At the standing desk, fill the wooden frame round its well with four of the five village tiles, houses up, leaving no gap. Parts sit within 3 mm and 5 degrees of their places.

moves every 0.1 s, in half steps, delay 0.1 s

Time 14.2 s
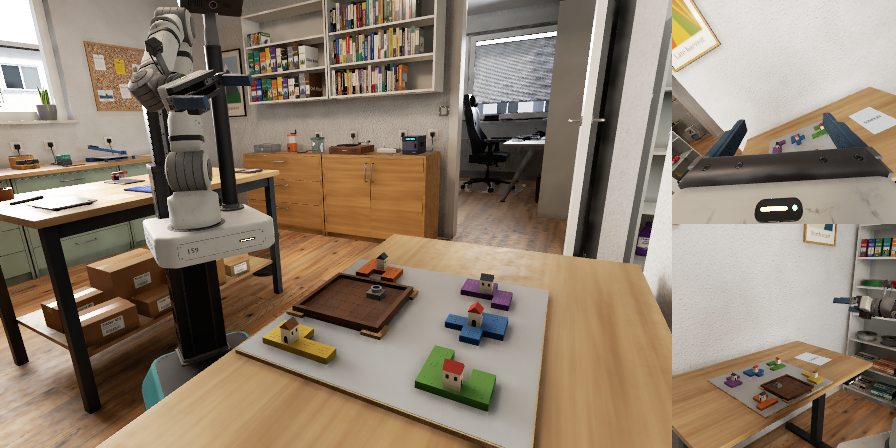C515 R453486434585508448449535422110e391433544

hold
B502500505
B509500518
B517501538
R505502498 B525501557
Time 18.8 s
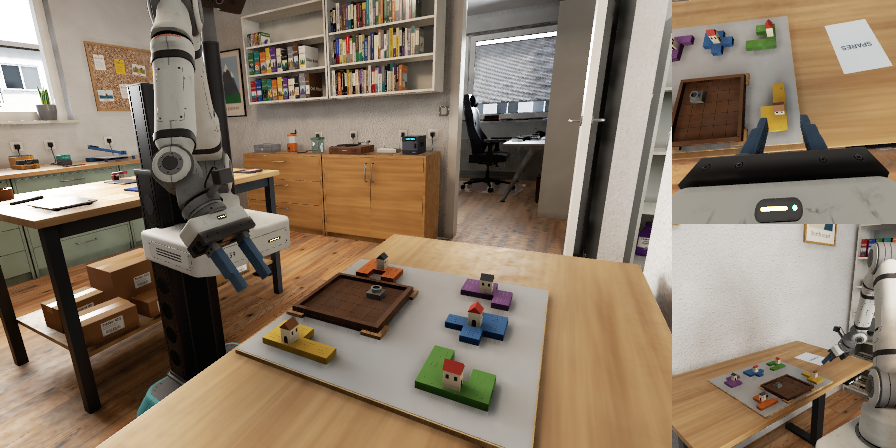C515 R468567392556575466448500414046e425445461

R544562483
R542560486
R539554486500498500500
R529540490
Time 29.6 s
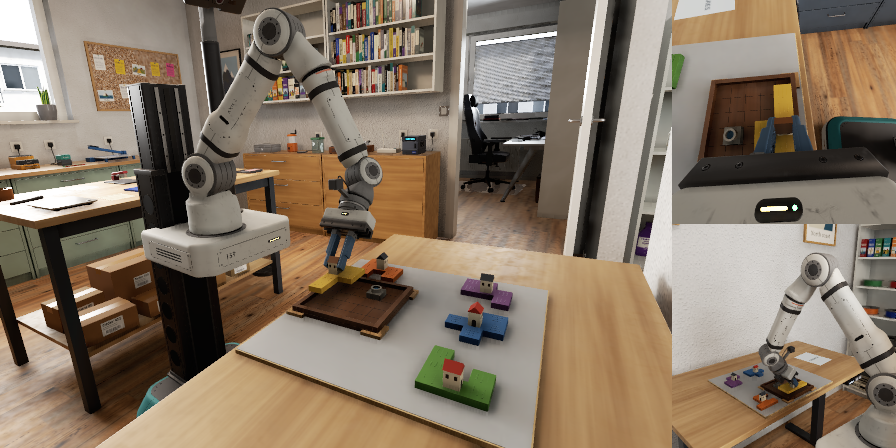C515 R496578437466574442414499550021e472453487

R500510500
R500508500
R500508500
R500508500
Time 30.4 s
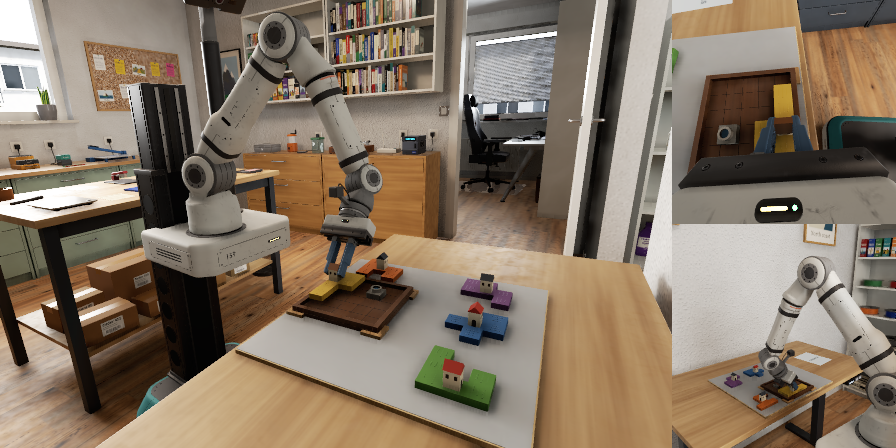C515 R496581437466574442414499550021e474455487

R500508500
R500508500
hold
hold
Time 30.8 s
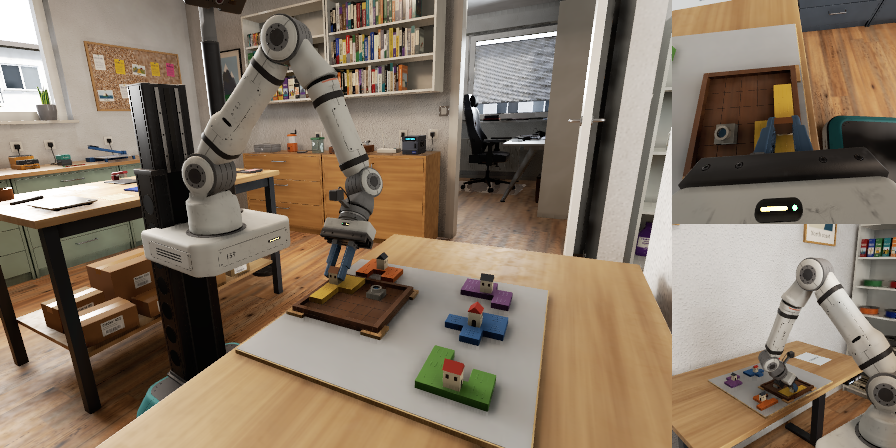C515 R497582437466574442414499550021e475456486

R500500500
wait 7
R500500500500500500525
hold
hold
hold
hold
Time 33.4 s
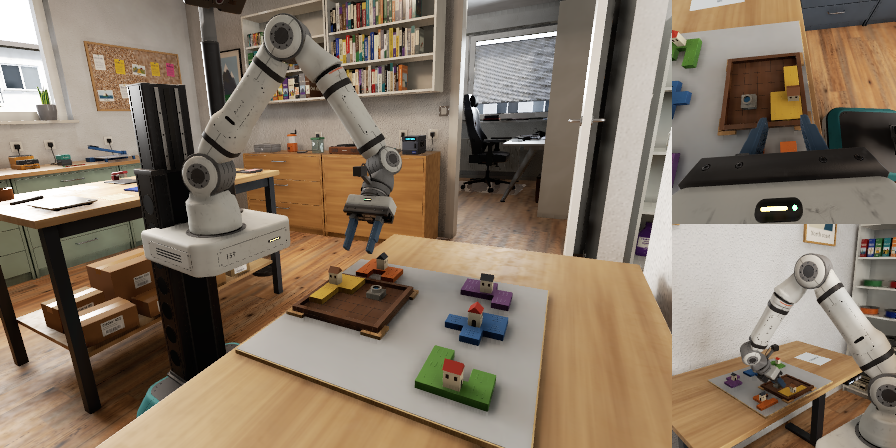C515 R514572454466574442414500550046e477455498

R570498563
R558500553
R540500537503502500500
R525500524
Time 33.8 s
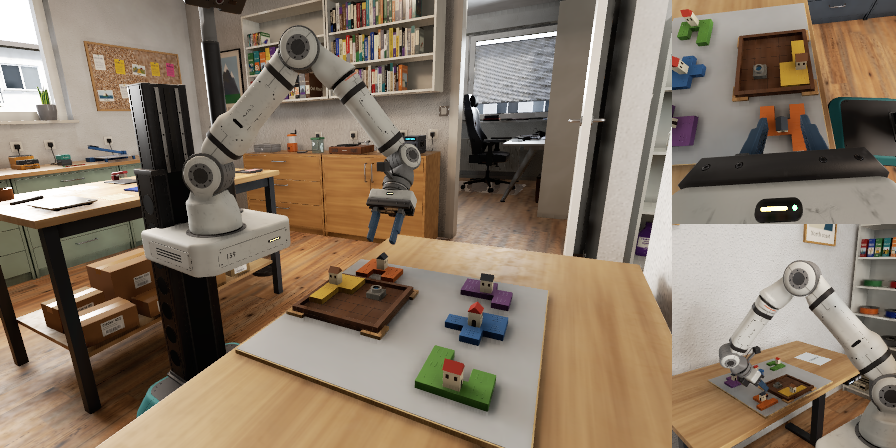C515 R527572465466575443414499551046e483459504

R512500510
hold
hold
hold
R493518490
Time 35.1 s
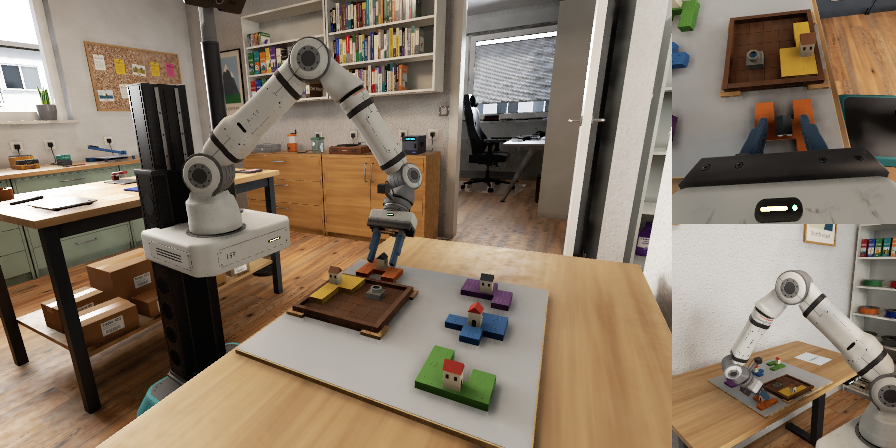C515 R524584460466575444414499551046e488465500

hold
hold
R500498500500500500460
R500498500500500500460
R500500500500500500460
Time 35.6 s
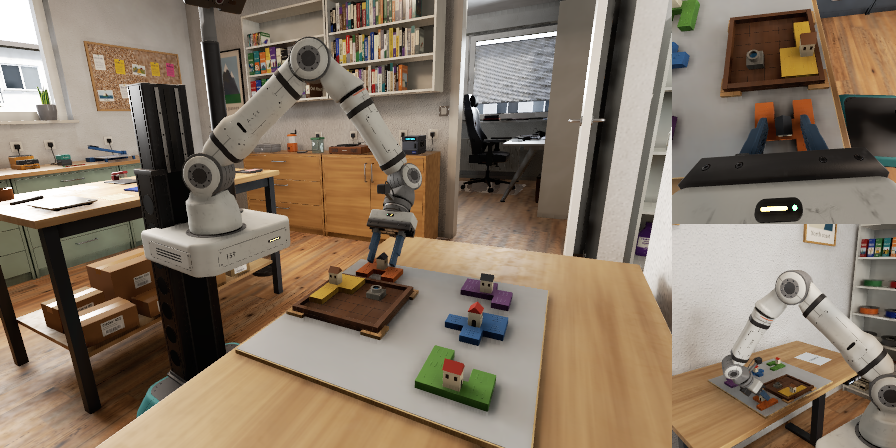C515 R524584460466575444414499551038e488465500

R500500500500500500462
hold
hold
hold
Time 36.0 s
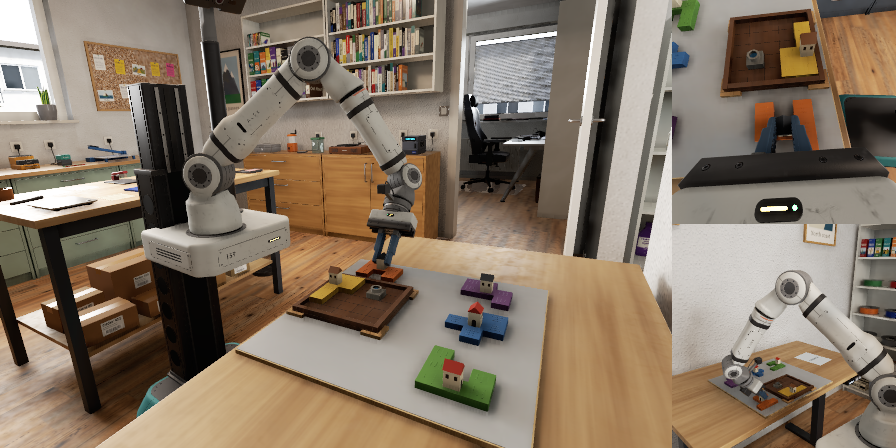C515 R524584460466575444414499551019e488465500

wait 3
R500492500
R500482500
R499466499500498500500
R496454496500496500500
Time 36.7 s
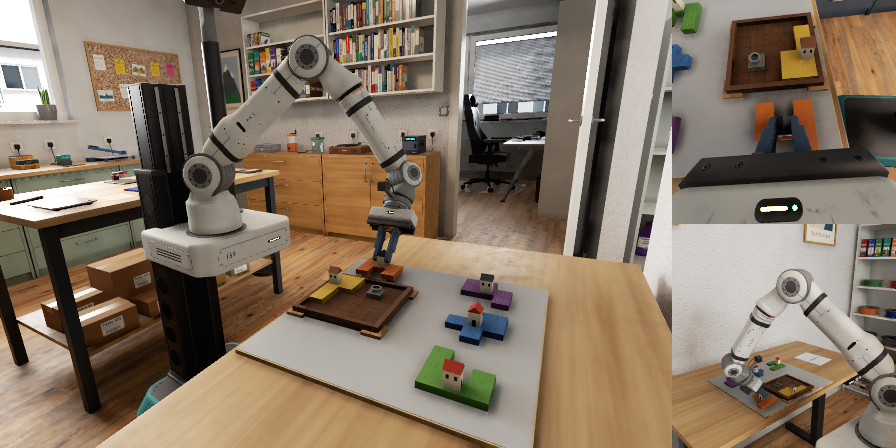C515 R524579460466575444413499550019e486463500

R492448488501490501500
R487450480503482500500
R481458471504472502500
R476468465507466502500
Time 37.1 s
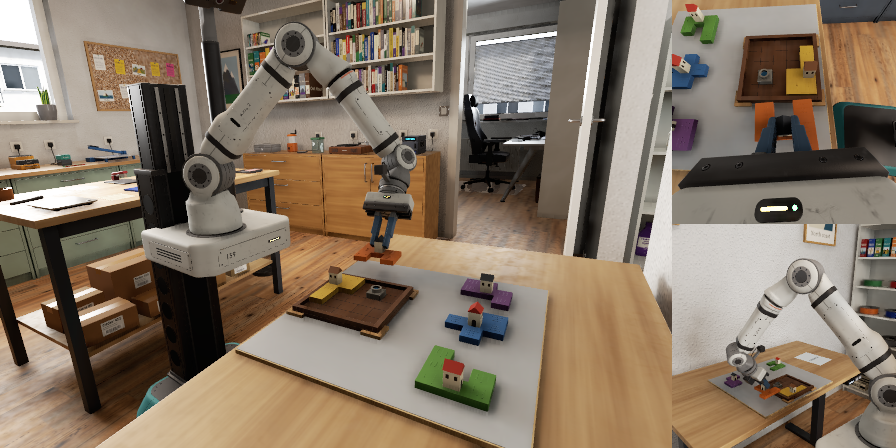C515 R521570455475577441407497536019e477455499

R474476461507464502500
R473480462507462502500
R474482464510462502500
R476484465511464503500
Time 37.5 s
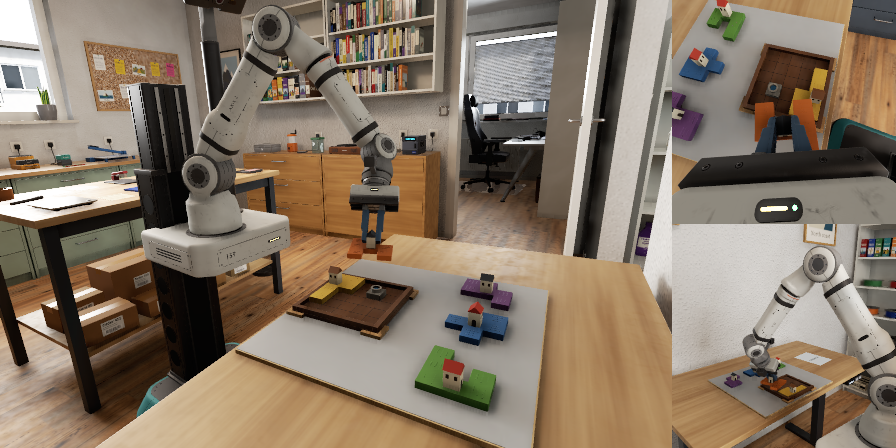C515 R517566448488580441401494512019e465447496

R477488467511464503500
R477492469511464500500
R478492471513464499500
R478494474513464499500
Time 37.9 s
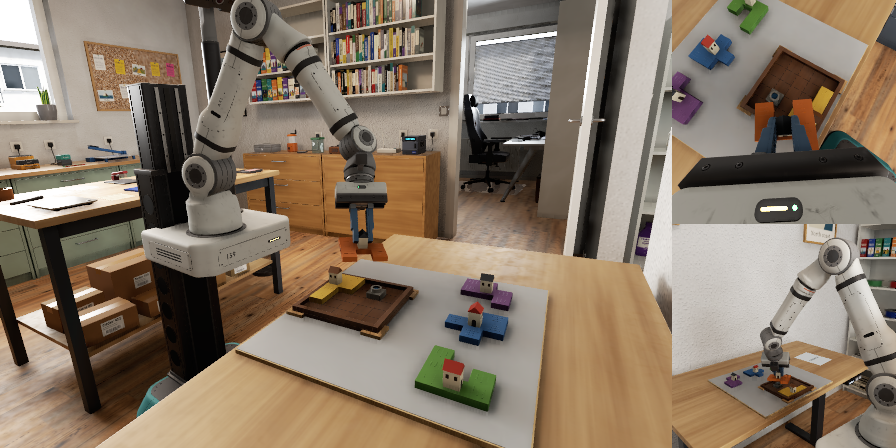C515 R512565441502585448401494485019e455442493

R481496474511464498500
R481496477512464495500
R484496480510464493500
R487498480509466492500
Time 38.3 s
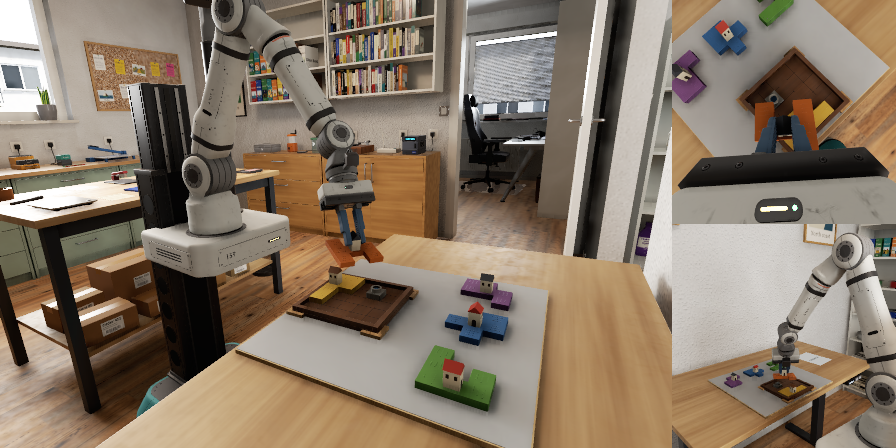C515 R508564436518589458409499460019e446439490

R488500481505468490500
R489498480500470489500
R487498480498470489500
R487500477495470488500
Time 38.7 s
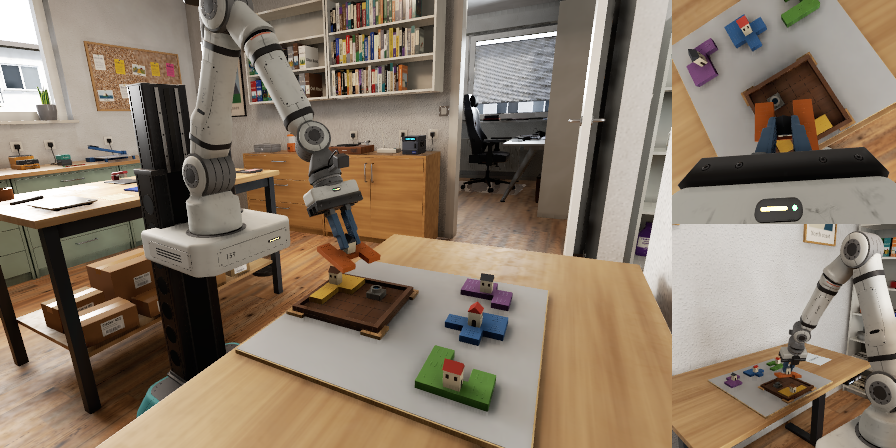C515 R505564432533588466420507440019e441438487

R484500474491470487500
R480502470486470488500
R477504464481470491500
R477510464479470492500
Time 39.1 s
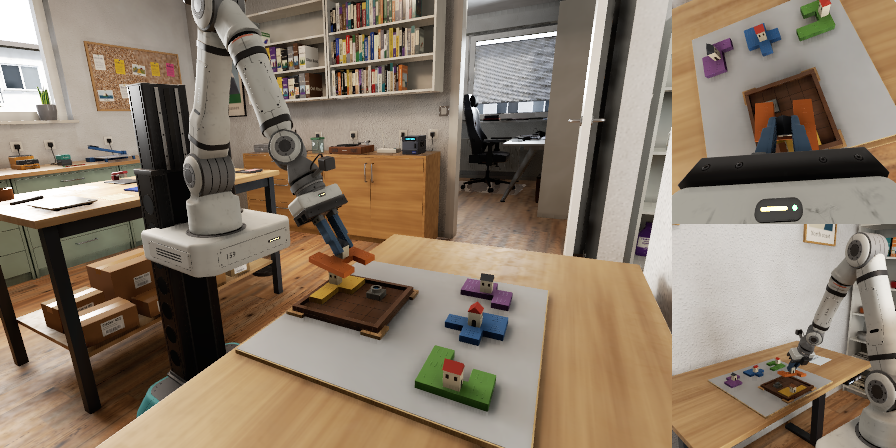C515 R502565426548581467436507423019e439438482

R480522470483474494500
R484536477487482498500
R492546486492490500500
R496548493
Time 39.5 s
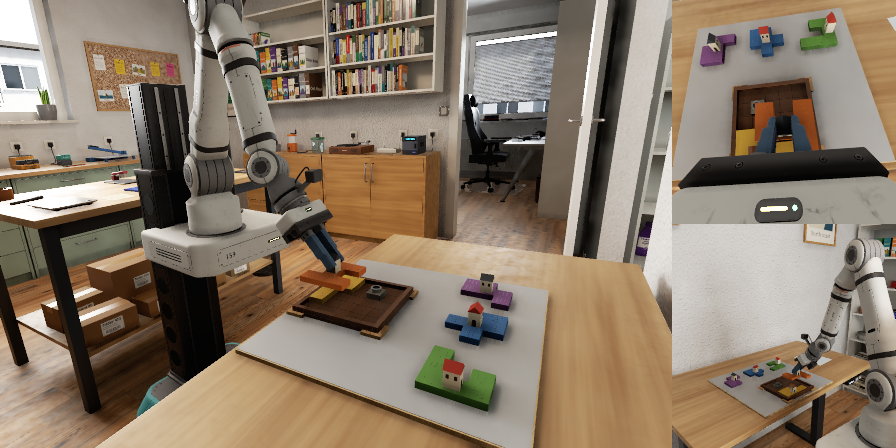C515 R498572421555577467448500414019e441442473

R497538497497498500500
R497524500
R499512501500500500500
hold
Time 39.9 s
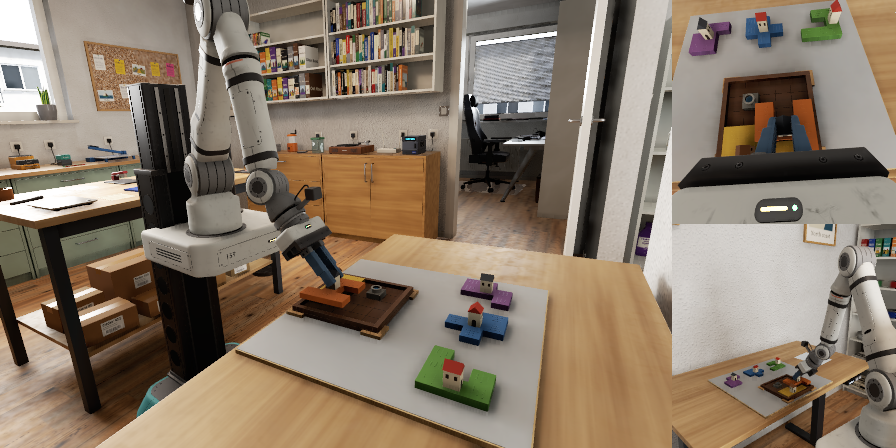C515 R498578420555576467449500414019e444446468

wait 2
R500500500
R499504499
R499508499
R500508500
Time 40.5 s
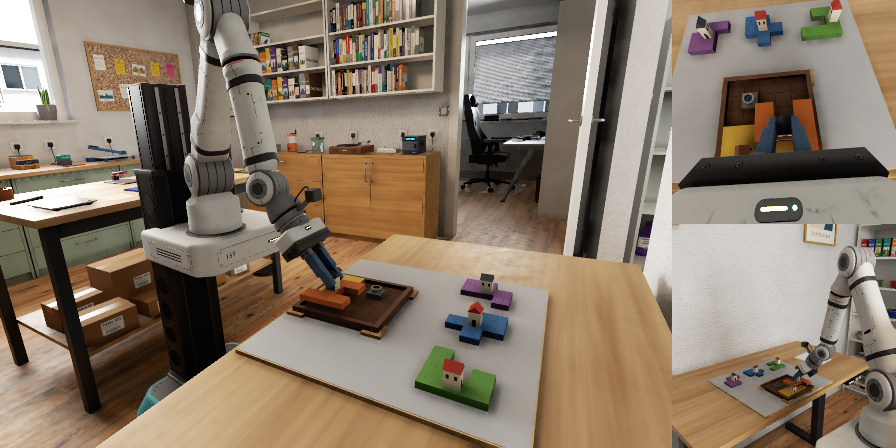C515 R498578420555577467449500414019e445446467

R500508500
R500508500
R500506500
R500506500
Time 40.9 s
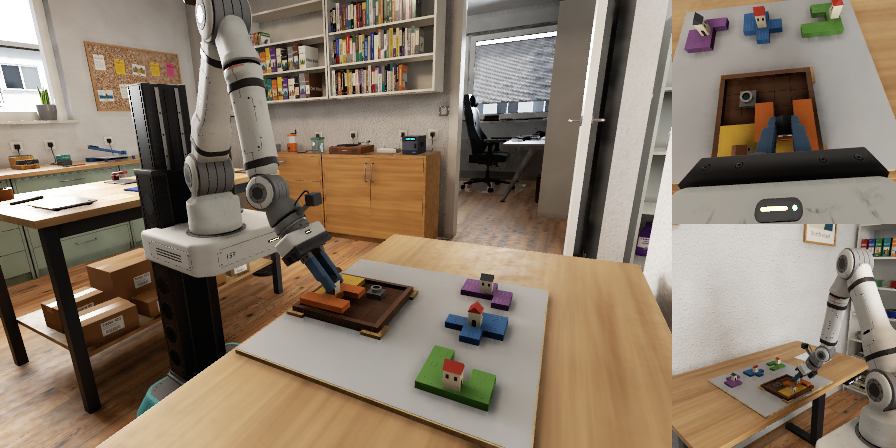C515 R498580420555577467449500414019e446448465

R499506501
R500508500
R500508500
R500508500
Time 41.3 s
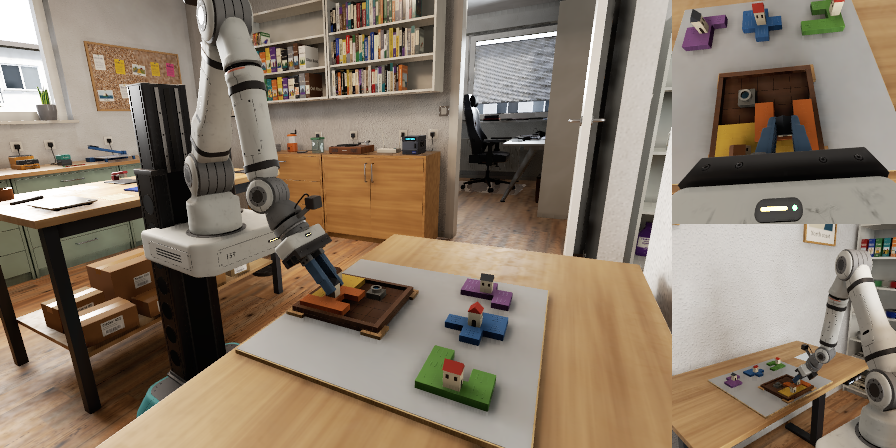C515 R498582420555577467449500414019e447449464

hold
R500502500
hold
hold
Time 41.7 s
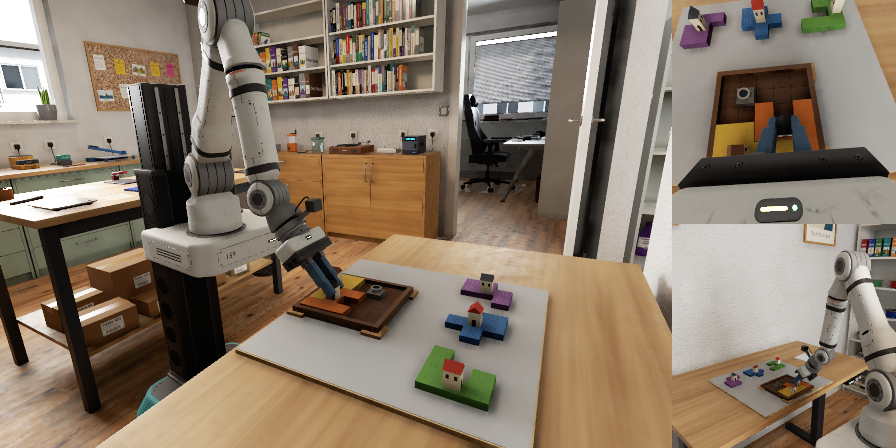C515 R498583420555577467449500414019e447449464

R500500500
hold
hold
hold
R500500500500500500527
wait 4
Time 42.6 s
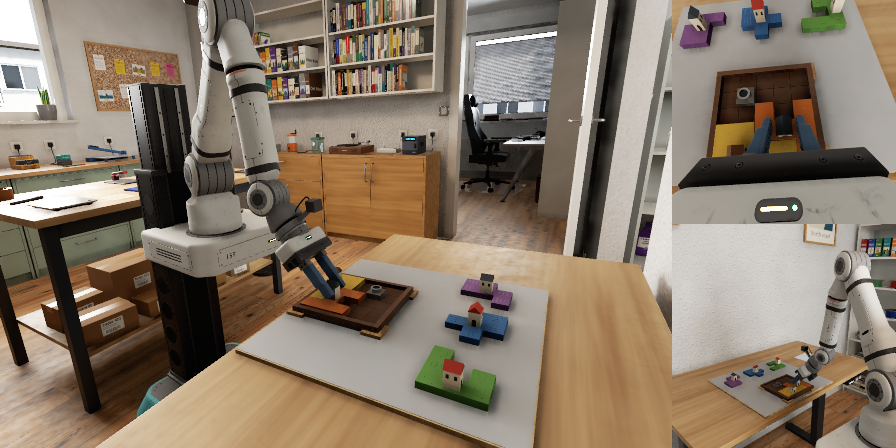C515 R498583420555577467449500414046e447449464

hold
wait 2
R497492503
R496484504
R494470505
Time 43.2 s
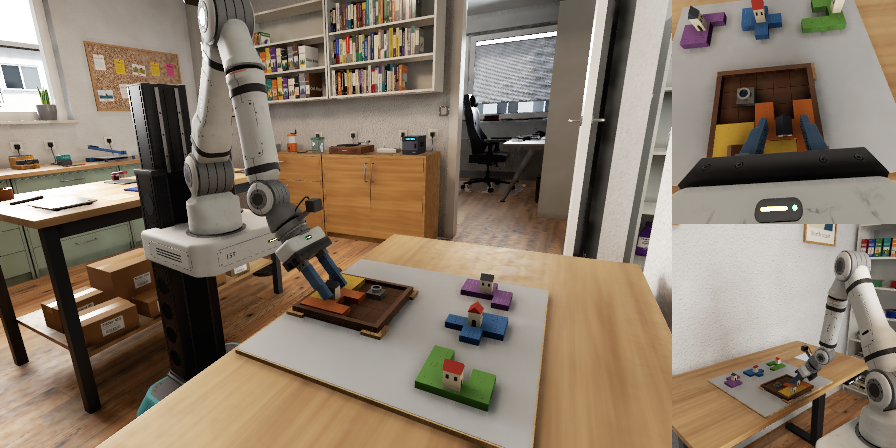C515 R498582420555577467449500414046e446448465

R496460507501498499500
R506460503504498502500
R521468497507496502500
R540482487508496503500
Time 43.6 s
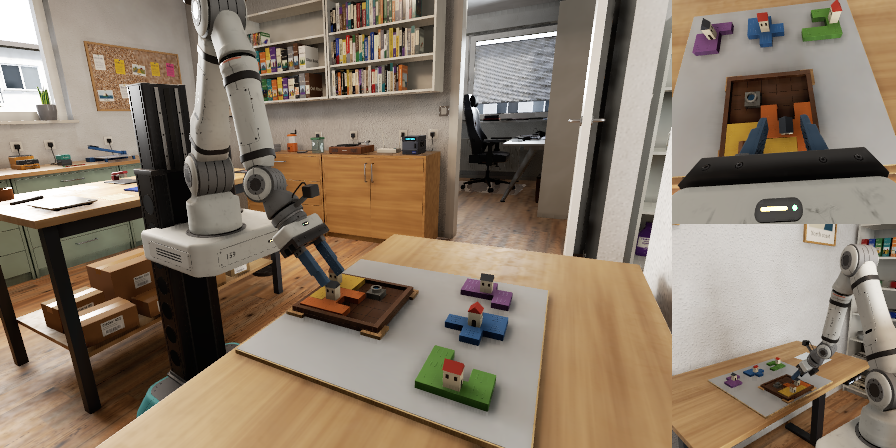C515 R498574421555577469450501413046e442444471

R550492481507496504500
R555498479507498507500
R555500479505498506500
R552500479503500506500
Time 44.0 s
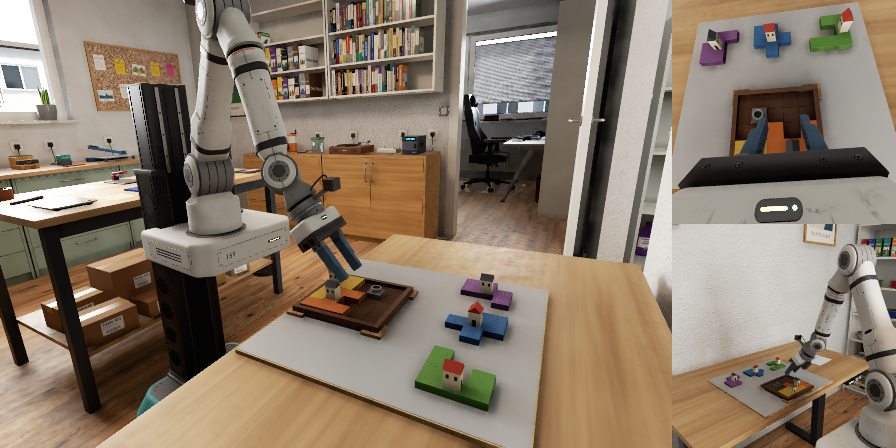C515 R510573416552581475452504412046e447446470

R552500479501502507500
R550500478
R550498478498502504500
R550498478
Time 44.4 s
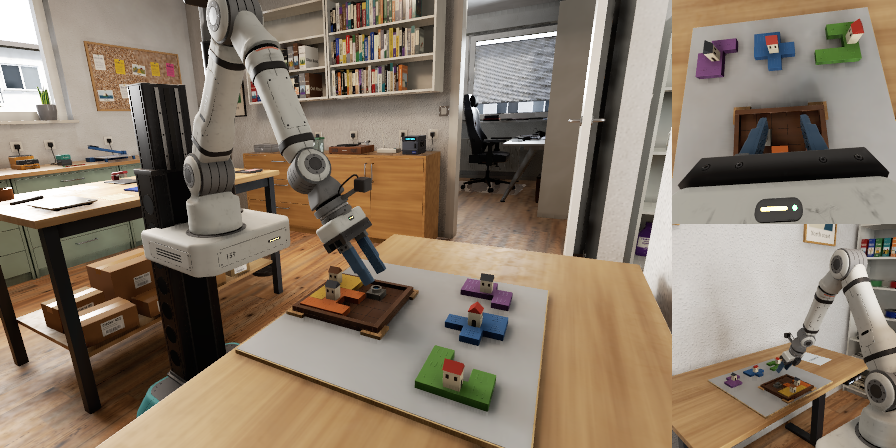C515 R519573412549583474451502413046e453449468

R553498478499502501500
R553500475497504500500
R555498476
R556496478496502498500
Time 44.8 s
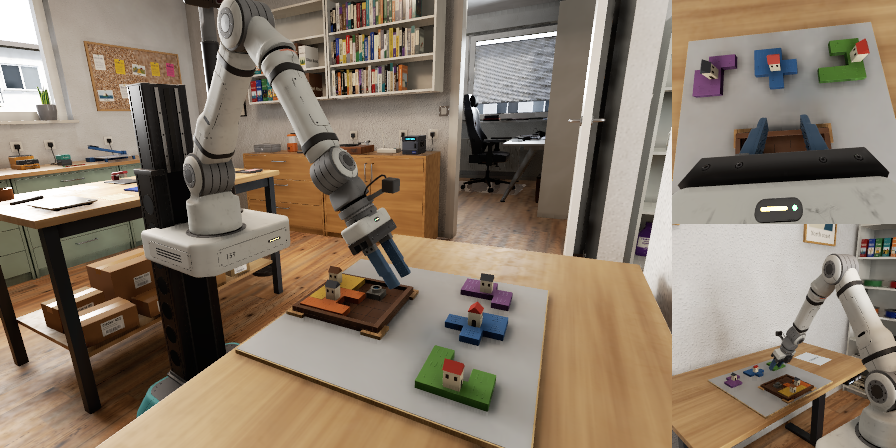C515 R531573407548583472449500414046e459453466

R556496475
R559496475497500497500
R557498477
R553496478
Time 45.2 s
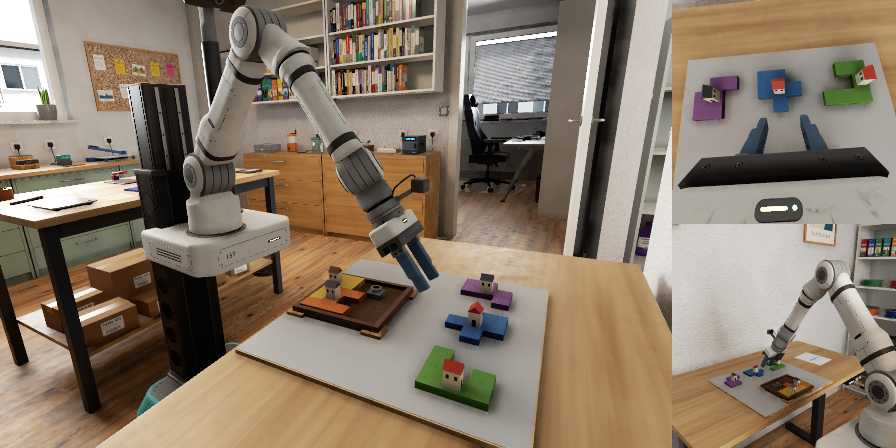C515 R543573402549582470449499414046e465459464

R546496482
R532498487500500497500
R519498491
hold
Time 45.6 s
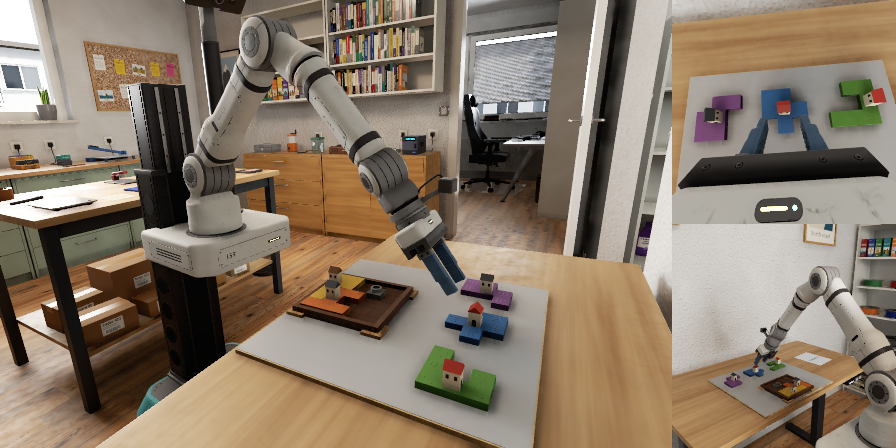C515 R551573399550581470449499414046e469462462

hold
hold
R512518495
R522538488
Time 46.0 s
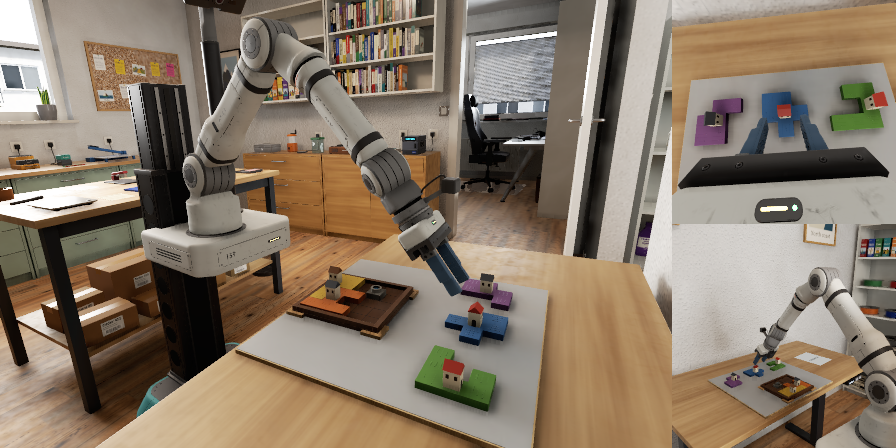C515 R553573398550581470449500414046e470464461

R528550483
R528546483
R523536487
R516526491
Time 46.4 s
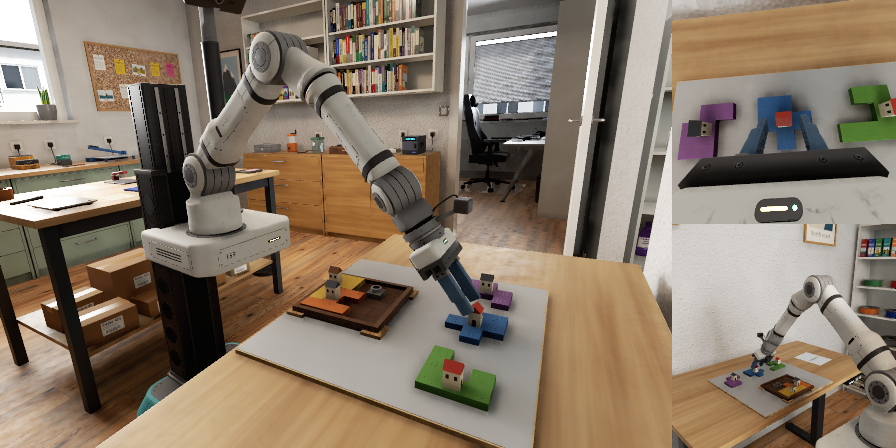C515 R557583395550581470449499414046e475472457

R507512496
hold
hold
hold
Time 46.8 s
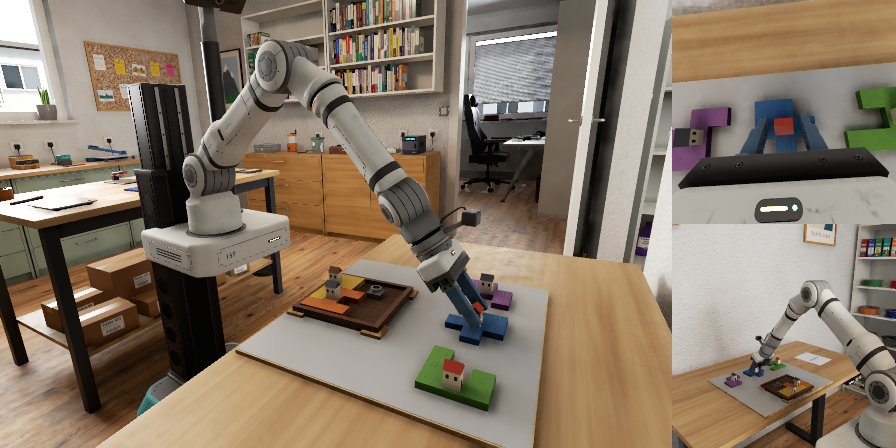C515 R559585394550581470449499414046e476474456

R500500500500500500460
R500500500500500500460
R500500500500500500460
R499500501500500500460
R499500501500500500466
hold
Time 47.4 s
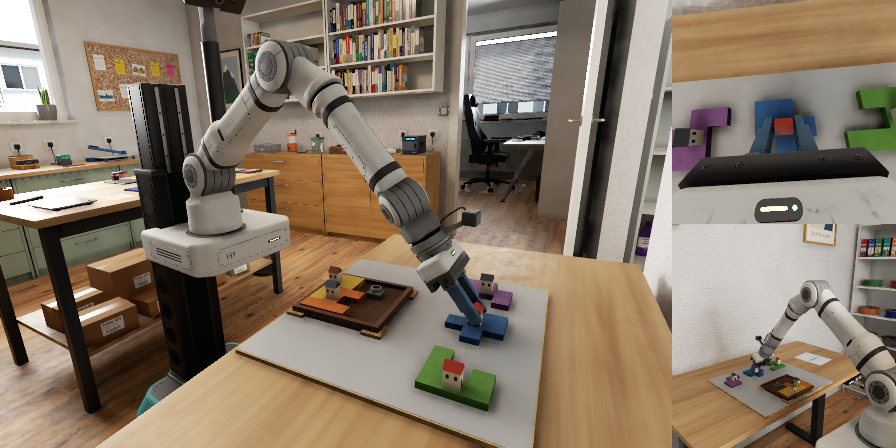C515 R559585394550581470449499414022e476474456

hold
hold
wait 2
R500490500
R500480500
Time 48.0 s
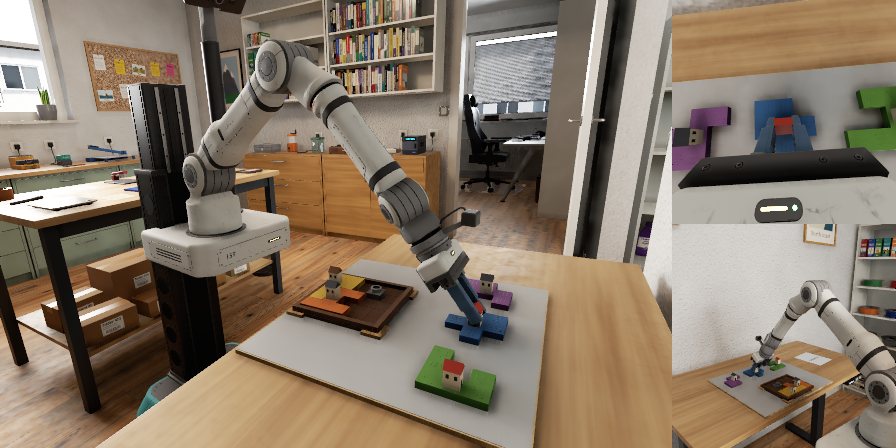C515 R559585394550581470449499414021e476474457

R499464501500502500500
R496454501500504497500
R488452505500510494500
R480458508502518490500
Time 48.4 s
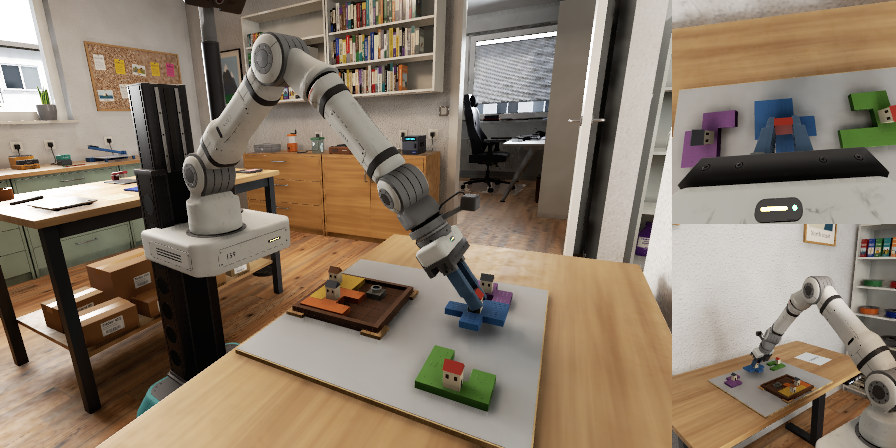C515 R558576395551580468446501416021e473468459

R473470512502526487500
R467480512499532487500
R461488511498534489500
R457492510496536490500
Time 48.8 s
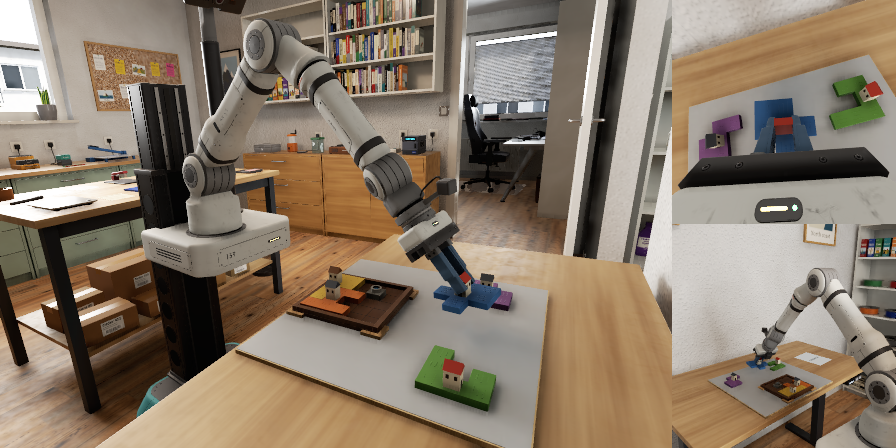C515 R552571397550575457430506429021e469462464

R454494510497538494500
R454494510497540497500
R456494511499540499500
R454494510500540500500
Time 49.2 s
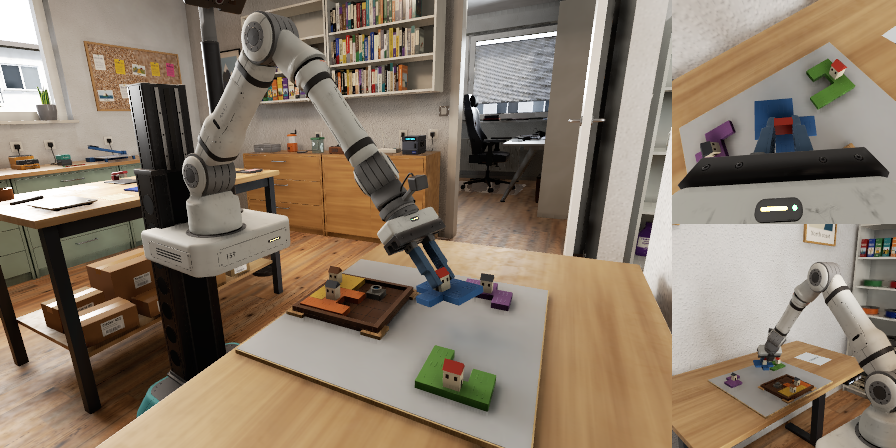C515 R542570399538573443413508452021e468458470

R454494513500538503500
R454494513500540503500
R456494514503540503500
R456494514503540503500
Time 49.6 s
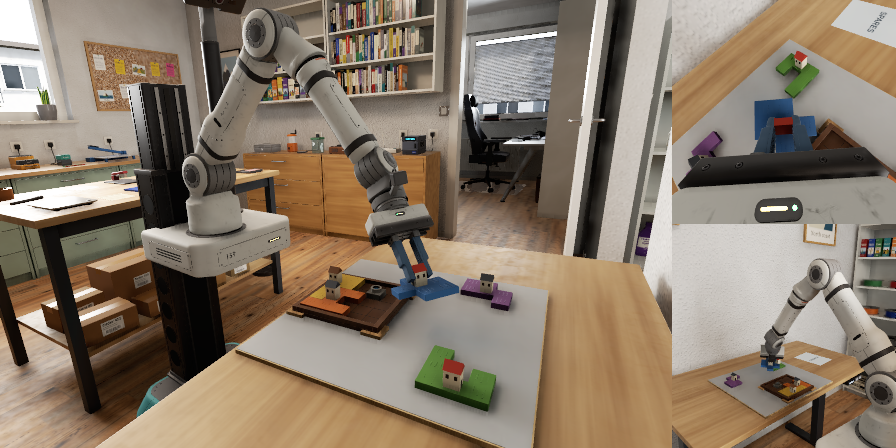C515 R532569402519573435403506478021e468455474

R457494515506538503500
R457494515506538503500
R458494514506538503500
R458496514506538503500
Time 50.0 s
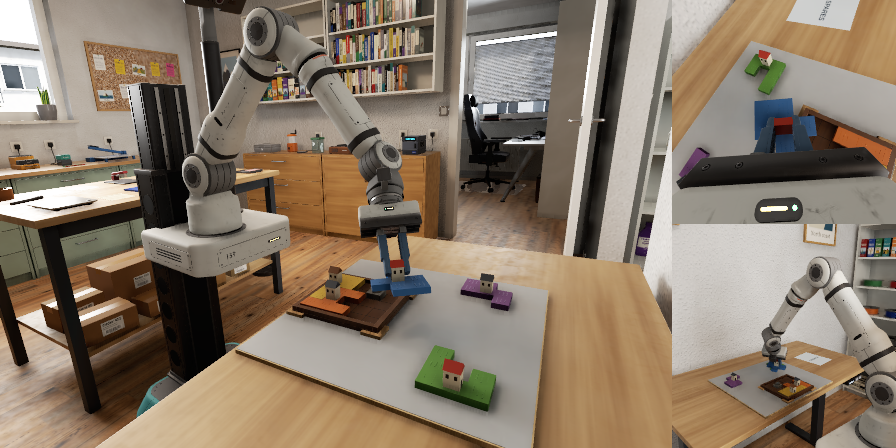C515 R523567405499576435400504506021e468454476

R458494517507540504500
R460494518508540503500
R460496518507538502500
R461502517507536502500
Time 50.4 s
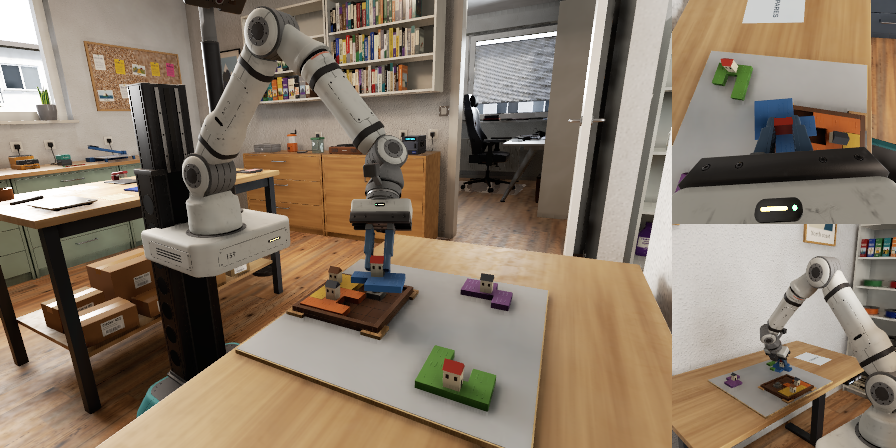C515 R513567409478579443407501538021e468454477

R470512514504530502500
R477528511504522502500
R487540507503514500500
R493546504
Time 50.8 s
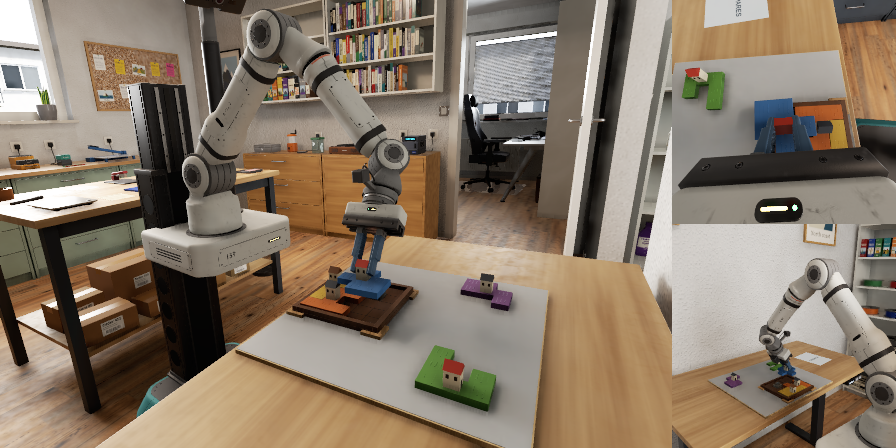C515 R509573411470581449414499551021e471457475

R499538501
R499526501
R500510500
hold
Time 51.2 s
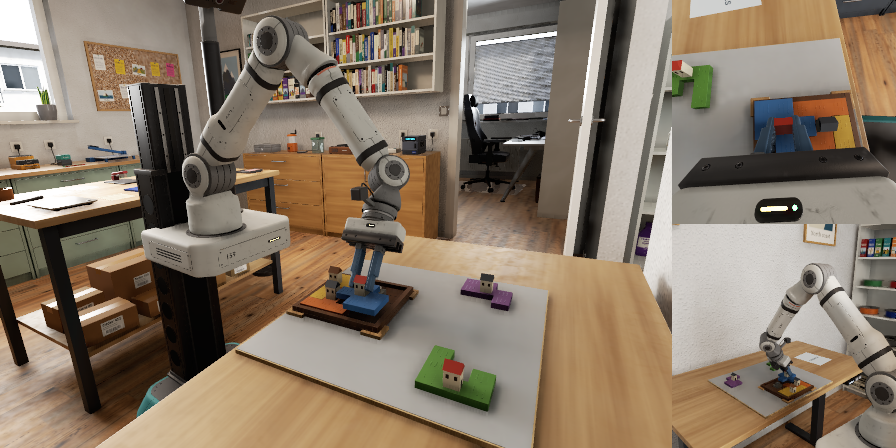C515 R509578411470581449414499551021e473460473

hold
R500500500
R500504500
R500508500501500501500
R499510501
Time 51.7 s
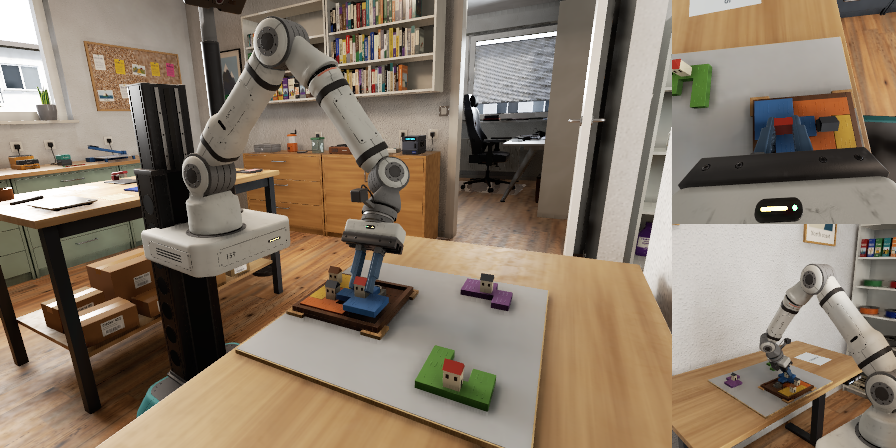C515 R509579411469581450414499551021e474460473

R499508501
R500506500
R500506500
R500506500
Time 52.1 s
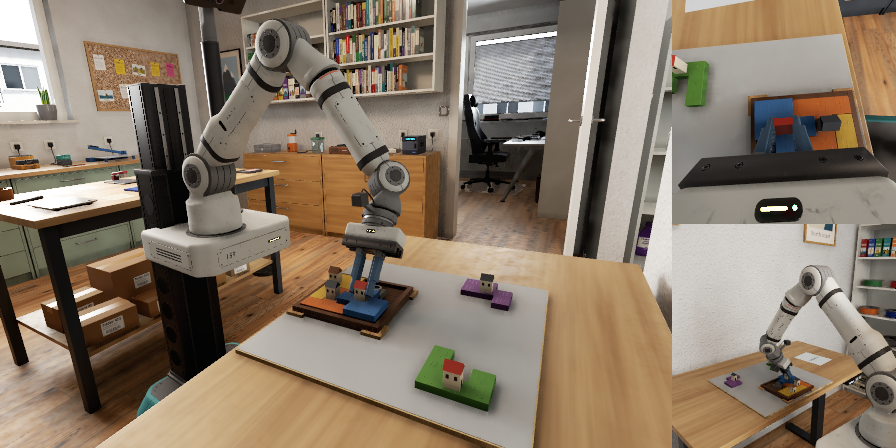C515 R509580411469581450414499551021e475461472

R500506500
R500508500
R500508500
R499508501
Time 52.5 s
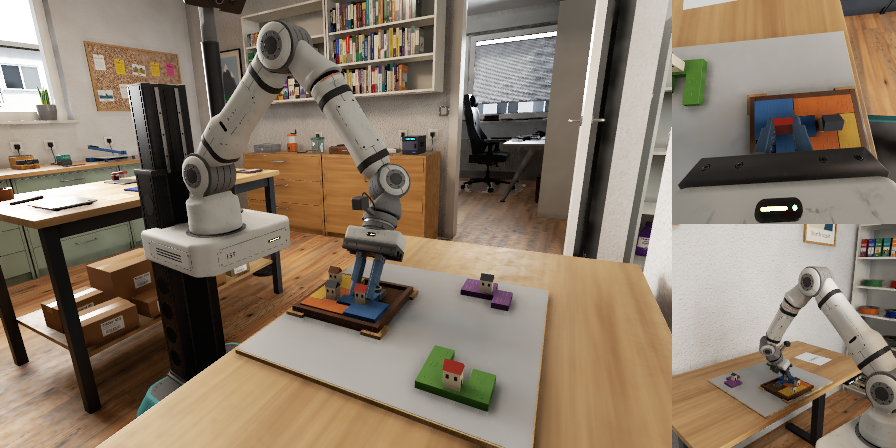C515 R509582411469581450414499551021e476462472

R500506500
R500504500
hold
hold
R500500500
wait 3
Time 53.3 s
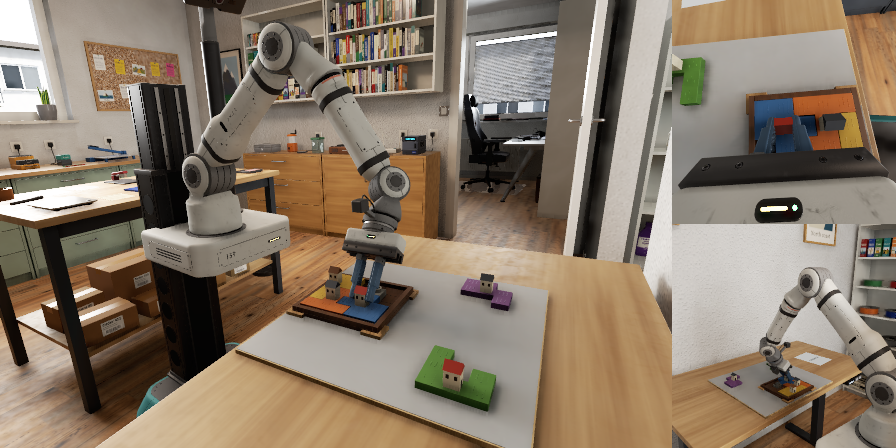C515 R509583411469581449414499551021e476463472

R500500500500500500525
hold
hold
hold
hold
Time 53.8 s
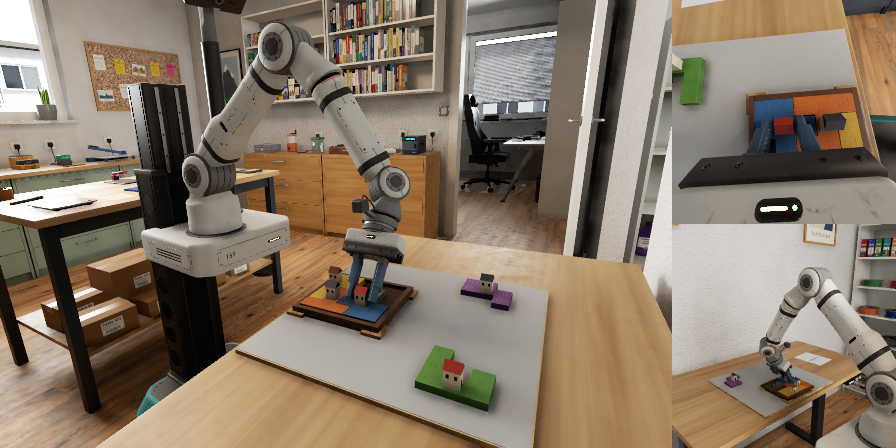C515 R509583411469581449414499551043e476463472

hold
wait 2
R500494503
R501486504
R505472506
